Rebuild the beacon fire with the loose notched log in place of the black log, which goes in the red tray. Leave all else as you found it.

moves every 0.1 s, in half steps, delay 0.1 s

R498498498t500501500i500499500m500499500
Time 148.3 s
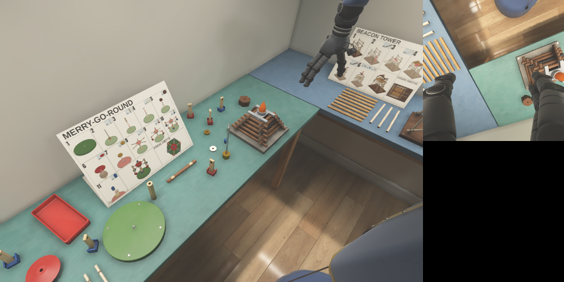C546 R619634473500600500406500465152t500408677i515590678m485590678e718522432

R486494491500498502500t500509500i500491500m500491500
R465490479498496504500t500512500i500488500m500488500
R441488466496494506500t500511499i500489499m500489499
R422486459494490510500t500508499i500490499m500490499e468504511
R414484455491486514500t500507500i500491500m500491500e470506511
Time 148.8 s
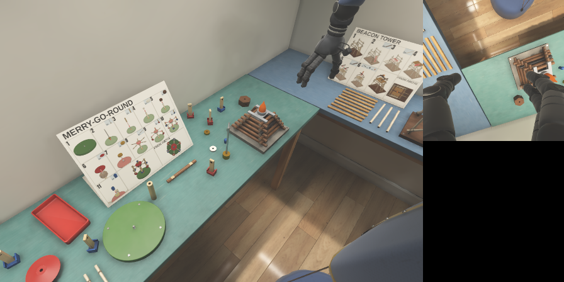C546 R610632468496600498408496461133t500421677i515577678m485577678e714522433

R410484451489484516500t500506500i500495500m500495500e473514515
R410484451489482518500t500503500i500499500m500499500e475520517
R410484453489482518500t500502502i500493501m500493501e475524519
R410484451489484518500t500499500i500498500m500498500e471524519
R408484451489484516500t500501500i500498500m500498500e467524519
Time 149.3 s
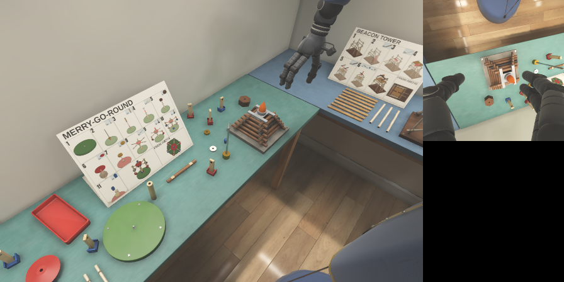C546 R585628456483598487417479449118t500427678i515568679m485568679e705524436

R416484455491488514500t500512500i500493500m500493500e467520517
R431488465494492510500t500503500i500501500m500501500e470516513
R455490476496494508500e482512509
R481496487t500496499
hold
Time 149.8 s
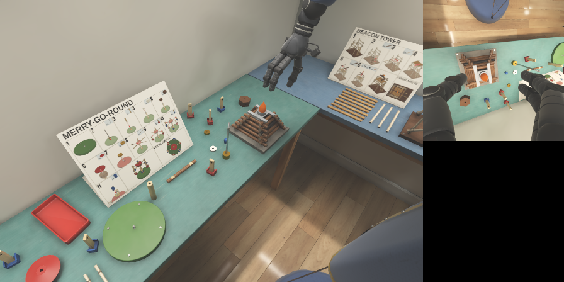C546 R567626447476595479424468443114t500431677i515568679m485568679e696527439

R500498498
hold
hold
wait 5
R498496494
hold
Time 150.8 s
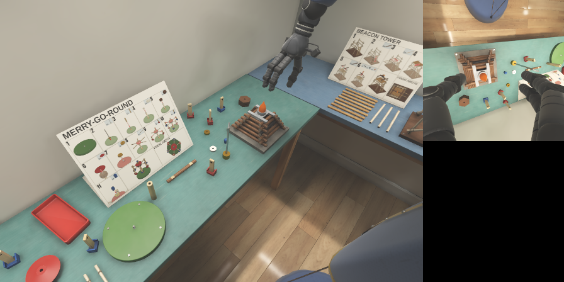C546 R567626447475595479424468443115t500430677i515568678m485568678e696527440

hold
R496498500t500502500
R482510511506498496500t500508500i500492500m500492500
R467524521512494490500t500507500i500491500m500491500
R457540526517488483500t500504500i500496500m500496500
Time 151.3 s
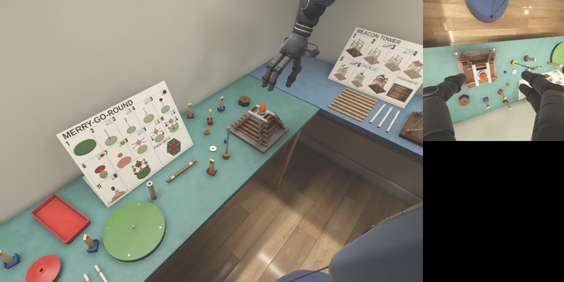C546 R565627448477596481424471441107t500435677i515564678m485564678e688526440

R459554526521486479500i500496500m500496500
R469564517523484477500e385486486
R482574507523486479500t500502500e395494486
R492584500519490485500t500499500i500500499m500500499e424516499
R500586498512494492500t500505500i500496500m500496500e452536512
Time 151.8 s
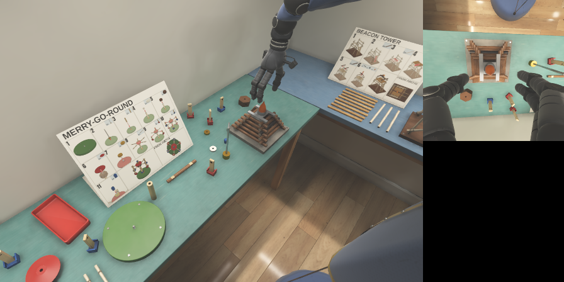C546 R557645454497600497430496429099t500438677i515559678m485559678e662524437

R502572498t500502500i500499500m500499500e473538515
R500550498t500505500i500497500m500497500
R498524496t500501500i500501500m500501500
R500506496t500499500
Rt500499500i500502500m500502500
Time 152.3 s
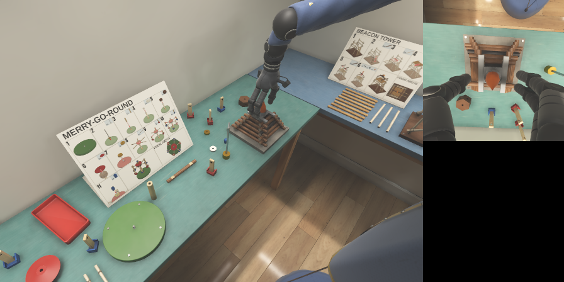C546 R557659454500600500431500428093t500441677i515557678m485557678e658530440

Rt500499500
hold
hold
R498512498t500505500i500495500m500495500
R498524500
R500528500i500495500m500495500
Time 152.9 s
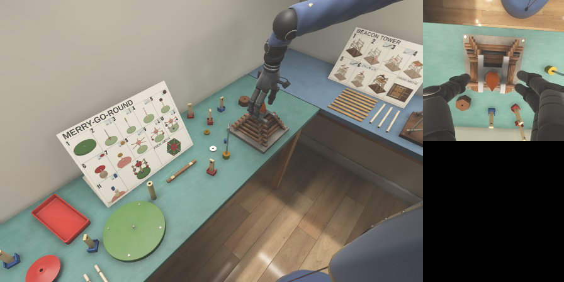C546 R557660454500600500431500428094t500441677i515558678m485558678e658531440

R500522498t500503500i500495500m500495500
R500512496t500504500i500495500m500495500
R498504496t500504500i500495500m500495500
Rt500505500i500495500m500495500
R498498498t500505500i500495500m500495500
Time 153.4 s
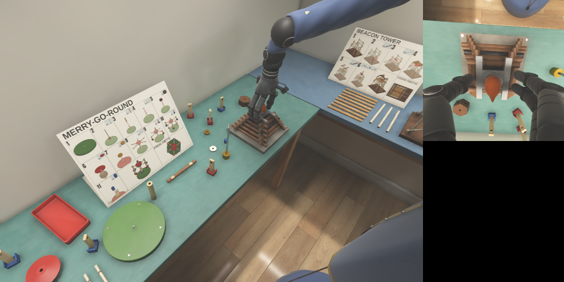C546 R557666455500600500431500428078t500448677i515549678m485549678e657535442

Rt500505500i500495500m500495500
Rt500505500i500495500m500495500
Rt500500499i500495500m500495500
Rt500502500i500498500m500498500
Rt500507499i500496499m500496499
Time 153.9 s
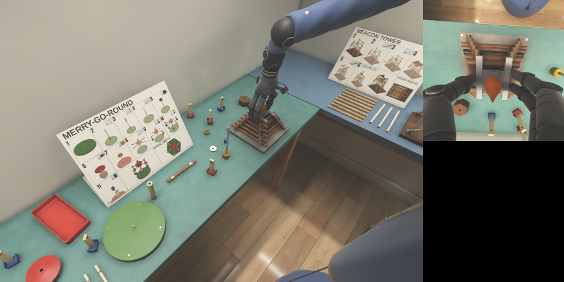C546 R557666455500600500431500428070t500451676i515544678m485544678e657535442

Rt500512499i500495499m500495499
Ri500494499m500494499
Rt500511499i500492499m500492499
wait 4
R500494498
R500488498
R500482498
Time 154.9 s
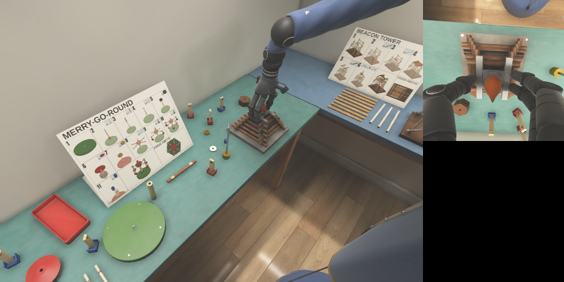C546 R557665455500600500431500428067t500454677i515544678m485544678e657534442

R500476498
R504468506e502482492
R511462520
R526470547
R543486572
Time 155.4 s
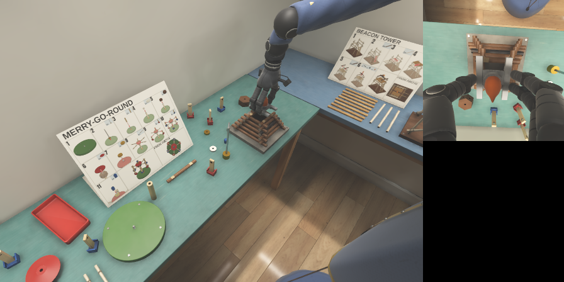C546 R559658458499600500431500428067t500454677i515544678m485544678e659530440

R549494586
R549496588e524506507
R549498586e518506505
R549496584e518514509
R549496586e527538521
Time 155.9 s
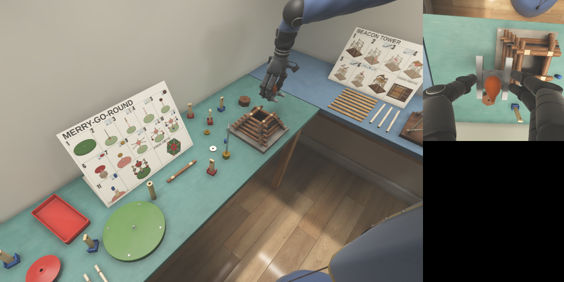C546 R573658482500600499431499428067t500454677i515544678m485544678e668531442

R551496588e523540521
R551500588
R547496588
R547498588e501532514
R549504584e501542518
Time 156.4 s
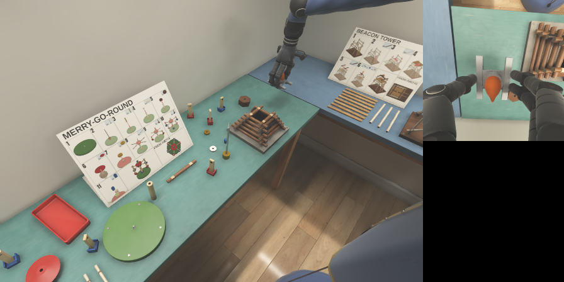C546 R589658509499600499431499428067t500454677i515544678m485544678e674539446

R543530572e497552520
R534558557e489556520
R519582533e489566522
R504592512e499584526
R498592498e501584524
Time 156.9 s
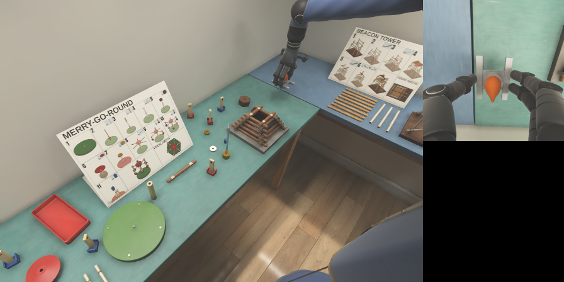C546 R597672523500600499431499428067t500454677i515544678m485544678e674550450

R500584496
R500560496
R498538496
R498516496
hold
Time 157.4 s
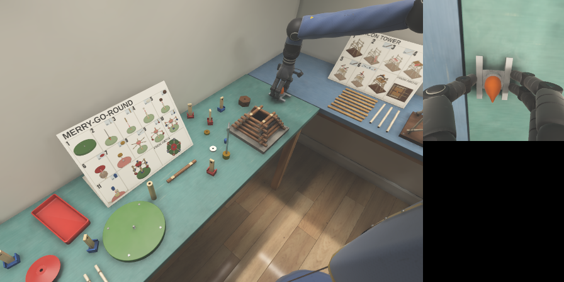C546 R597690523500600500431500428067t500454677i515544678m485544678e674565454

hold
R500498498
R500500498
R500500498
hold
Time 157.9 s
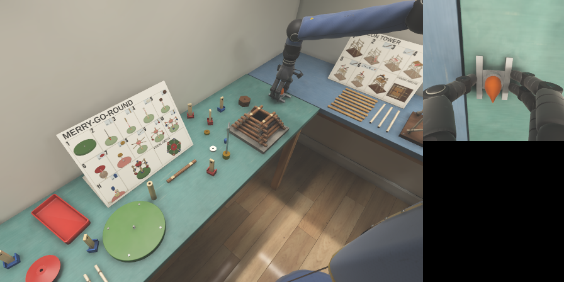C546 R597691523500600500431500428067t500454677i515544678m485544678e675565454

hold
Rt500508500i500494500m500494500
Rt500496503i500503502m500503502
Rt500475505i500523504m500523504
Rt500463502i500542501m500541501
Rt500464497i500536499m500536499
Rt500477495i500522497
Rt500487496i500511497m500511497
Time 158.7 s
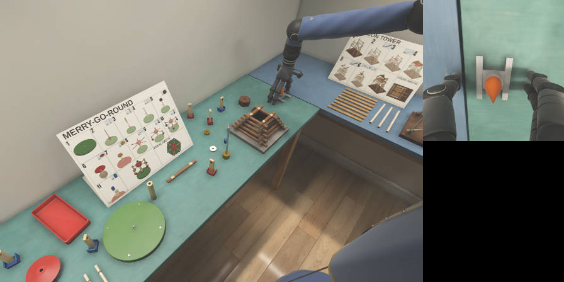C546 R597691523500600500431500428144t500416679i515582680m485582680e674565454

Rt500494498
Rt500498500
R500484496t500509500i500492499m500492499
R498462498t500513500i500489500m500489500
R498434498i500489499m500489499
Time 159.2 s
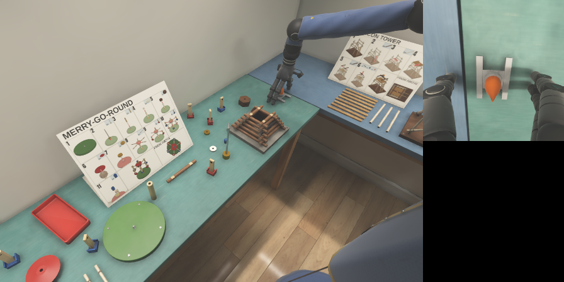C546 R597687523500600500431500428143t500416677i515582679m485582679e675563454

R500412498t500509499i500490499m500489499e494458490
R496400490500496500500t500507500i500489500m500489500e493446486
R489402476500490498500t500507500i500488500m500488500e493446484
R480422455500480498500t500506500i500488500m500487500e497452484
R469450429500464500500t500507500i500488500m500488500e499458486
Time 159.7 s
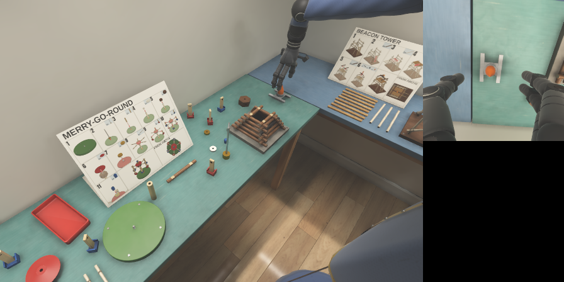C546 R595664518500600501437500422114t500428677i515565678m485564678e677548449

R463474411498452500500t500507500i500488500m500488500
R460488403498444498500t500508500i500488500m500488500
R458496402500438498500t500509500i500488499m500488498
R458498404500434500500t500510500i500488493m500488492
R458498404498432500500t500510500i500488488m500488487e484474489
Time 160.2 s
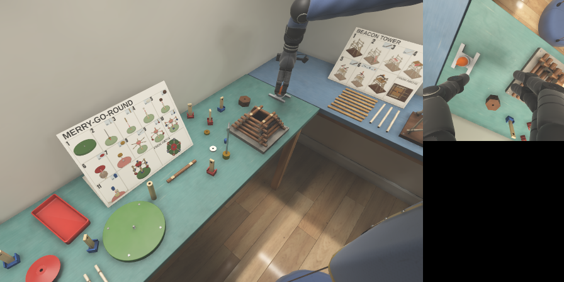C546 R585661495500600501480501402086t500439677i515548677m485547677e677540446

R460496403498432500500t500510500i500487484m500488485e477472487
R458496402498430500500t500509498i500489489m500489490e475474487
R458498404498434500500t500511491i500490494m500490495e473478487
R458498404498438500500t500512485i500497498m500498498e469480487
R460498403498442500500t500512484i500495499m500496499e467482487
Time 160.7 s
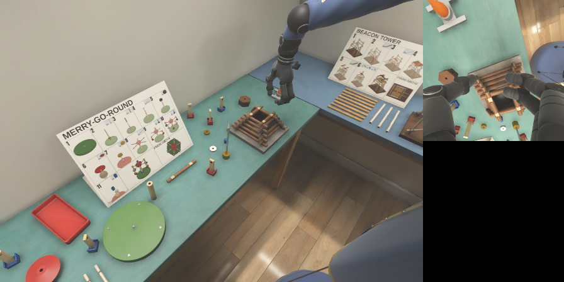C546 R574661470500600501542501409051t500456672i515530661m485529661e672531442

R460502407498450500500t500511490e466486489
R465514415498462500500t500508496m500497500e466498495
R474526437498476500500t500506499i500499500
R487534466498490500500t500495504i500498500m500499500
R496530488t500502500i500495498m500494498
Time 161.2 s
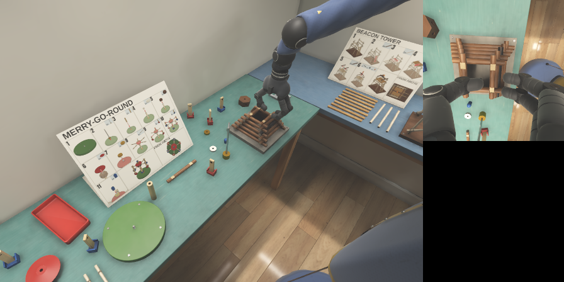C546 R565666449500600500572500431034t500469659i515526660m485526660e661529440

Rt500503499i500500501m500500501
R500500498i500502501m500501501
hold
Rt500501500i500501500m500501500
hold
hold
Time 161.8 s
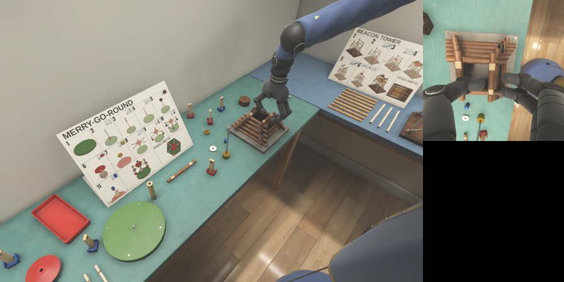C546 R565669449500600500572500431031t500472659i515526660m485526660e661530440

R496512498t500505500i500495500m500495500
R494522498
R496518498t500505500i500495500m500495500
R498504498t500503500i500495500m500495500
Rt500503500i500495500m500495500
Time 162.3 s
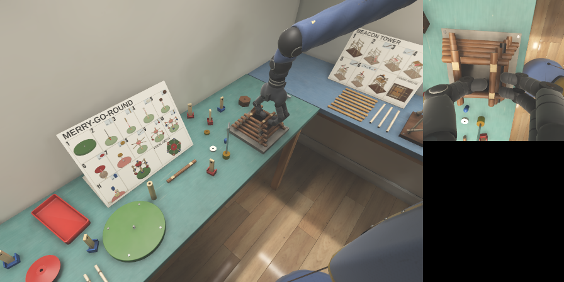C546 R564672449500600500572500431020t500478659i515520660m485520660e660533442

Rt500503500i500495500m500495500
Rt500503500i500495500m500495500
Rt500504500i500495500m500495500
Rt500504500i500495500m500495500
Rt500504500i500495500m500495500
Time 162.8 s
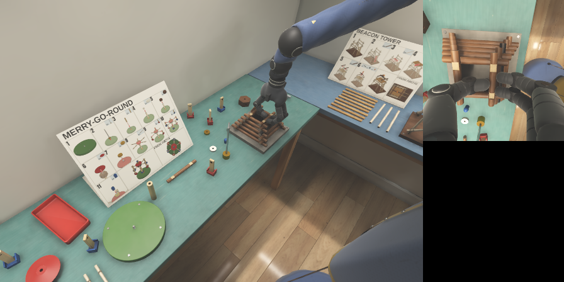C546 R564672449500600500572500431009t500482659i515513660m485513660e660533442

Rt500500499i500499499m500499499
Rt500502498i500498498m500498498
hold
R500496498t500504498i500497499m500497499
R500488498
R498476498t500505498m500496499
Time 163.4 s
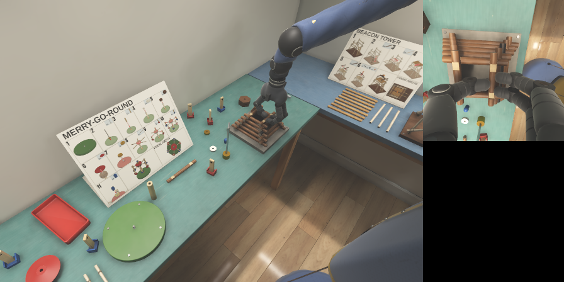C546 R564671449500600500572500431007t500483659i515512660m485512660e660532441

R492462500t500506497i500496498m500496498
R484452505500498500500e491476486
R457460522500494500500t500506497i500495498m500495498e463484485
R427474539500490500500e435500486
R412490547500488500500
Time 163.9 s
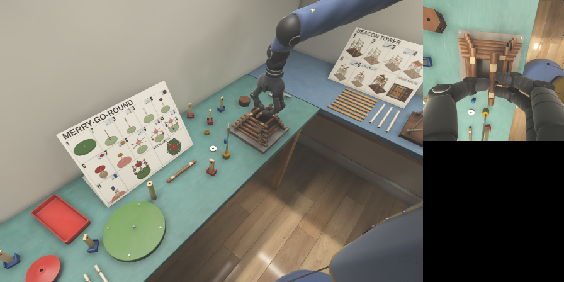C546 R555662454500600499575500434006t500483659i515512660m485512661e653528438

R410496549502486500500
R412498549502484500500
R412498549502484500500
R410498549502484502500
R412504549502484502500
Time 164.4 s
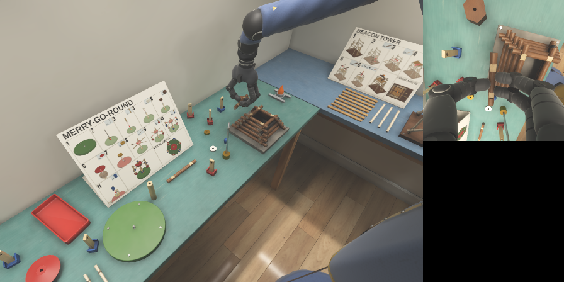C546 R533662467501600499583499444006t500483659i515512661m485512661e633532434

R420528543502486502500
R433556535502490500500e424586495
R461580522e454600514
R486596509e483598525
R498594500504500502500
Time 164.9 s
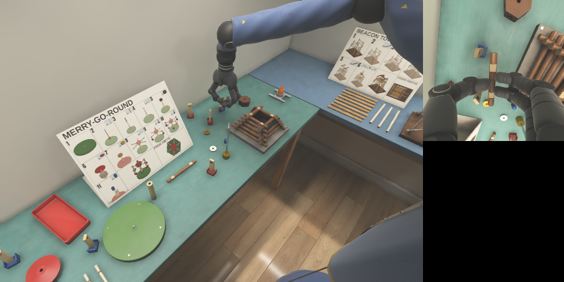C546 R516679477501600498588499452006t500483659i515511660m485511661e612554432

R502582498
R500560496
R500540496
R500520498
R502506498
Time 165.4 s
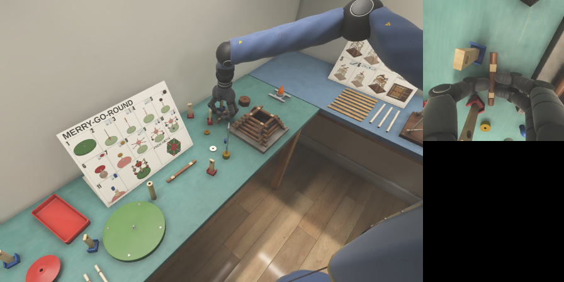C546 R516694477500600500588500452006t500483659i515511660m485511661e611564435

hold
hold
Rt500505498i500496498m500496498
R500500498t500502499i500499499m500499499
Rt500499500i500501500m500501500
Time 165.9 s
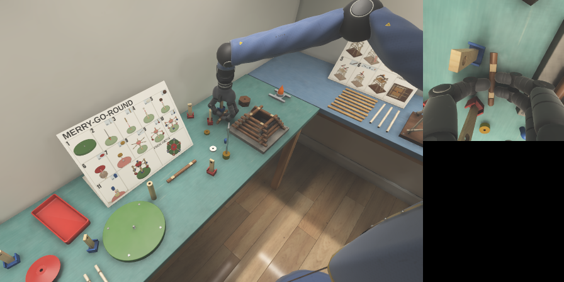C546 R517694477500600500588500452006t500483659i515512661m485511661e611564435

Rt500497500i500502500m500502500
Rt500496500i500504500m500504500
R500494498t500495500i500505500m500505500
R500472498t500489501i500513500m500513500
R498444498t500493500
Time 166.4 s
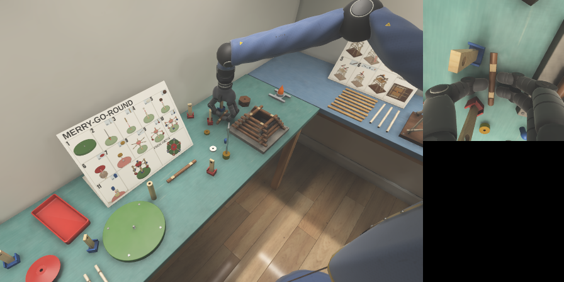C546 R517693477500600500588500452015t500478659i515516660m485516661e611564435

R500416496
R502398496
R512394492500502500500
R527402485498506500500
R557428472498514498500m500500499
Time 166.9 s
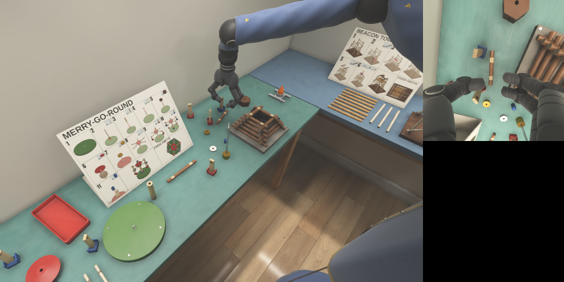C546 R518670476499600501587501451031t500472659i515526661m485526661e616550433

R583458461498520498500
R596484454498522500500e599474532
R598496452498524500500
R594506452498522498500
R582514459498516498500
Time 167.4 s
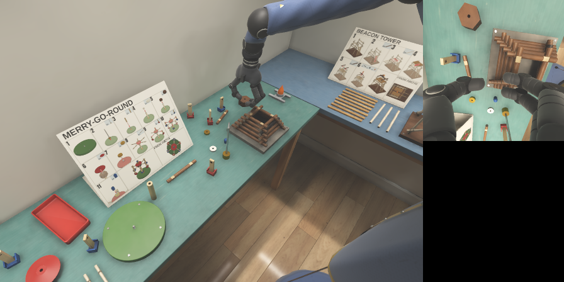C546 R541662465499600501576501435031t500472659i515526661m485526660e641539440

R555528472498510498500
R523536485
R504526494
hold
hold
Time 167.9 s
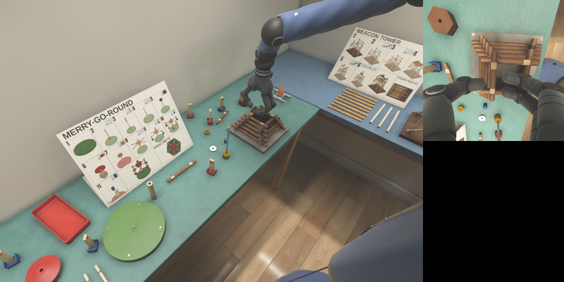C546 R551669460499600500572500431031t500472659i515526661m485526660e652542444

hold
R500500498
hold
hold
hold
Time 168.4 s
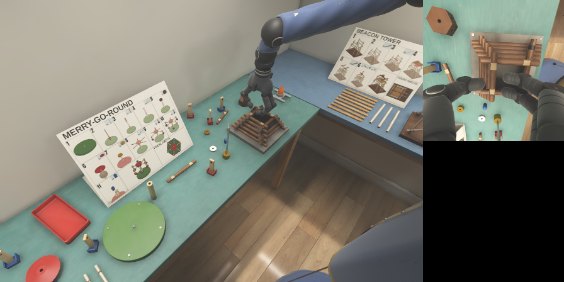C546 R551669461500600500572500431031t500472659i515526661m485526660e652542444

R500510496t500505499i500495499m500496500
R502524496m500495500
R500520498t500505500i500495500
Rt500503500i500495500m500495500
Rt500502500i500495500m500495500
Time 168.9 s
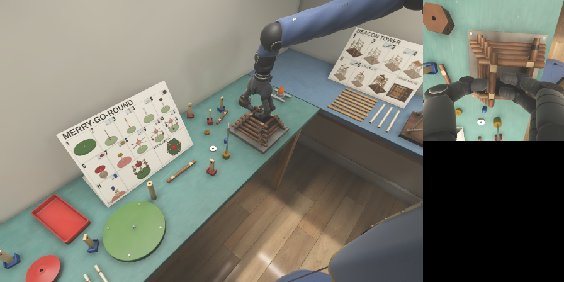C546 R551673460500600500572500431021t500477659i515521660m485521660e652544445

Rt500503500i500495500m500495500
Rt500503500i500495500m500495500
Rt500504500i500495500m500495500
R500498498t500504500i500495500m500495500
Rt500504500i500495500m500495500
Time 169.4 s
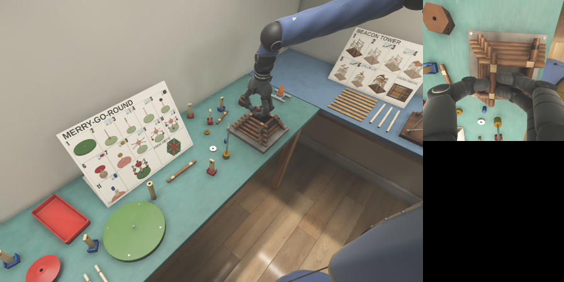C546 R552673460500600500572500431010t500482659i515514660m485514660e652544445

Rt500500499i500499500m500500499
Rt500502498i500499499m500499499
Ri500498498
R500496498t500503498i500497498m500498499
R500488498t500503499
R500478500m500497499
R502464508t500504499i500497499
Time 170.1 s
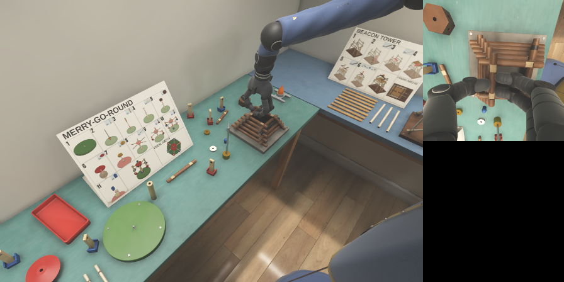C546 R552671460500600500572500431007t500483658i515512660m485513659e653543445

R509458522t500504498m500497499
R522468553t500505498i500496499m500496499e514484497
R535484583t500505497i500495498
R542492598
R544498600
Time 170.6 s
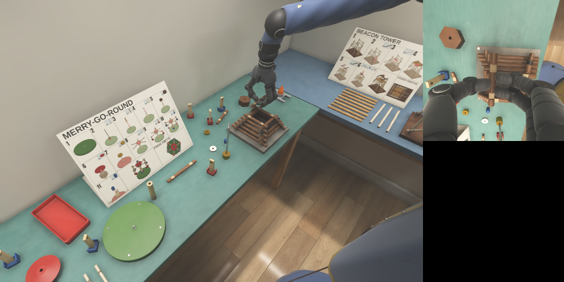C546 R558664475500600499572500431007t500483659i515512660m485512660e658540444

R542498598
R542500596
R540510593
R537530587t500506497m500495498
R526562561e493568522
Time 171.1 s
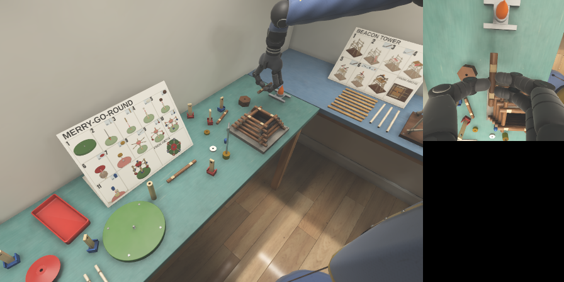C546 R570666502499600499572500431006t500483659i515512660m485512660e659546447

R513588532e495584526
R504600510
R500590498
R498568494
R498544494
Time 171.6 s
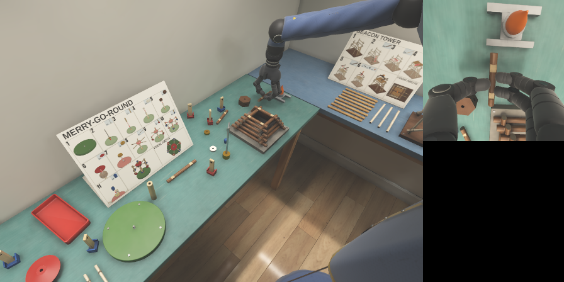C546 R573690509500600499572499431006t500483659i515512660m485512660e658563452

R498520496
hold
R500498498
hold
Rt500505497i500496498m500496498
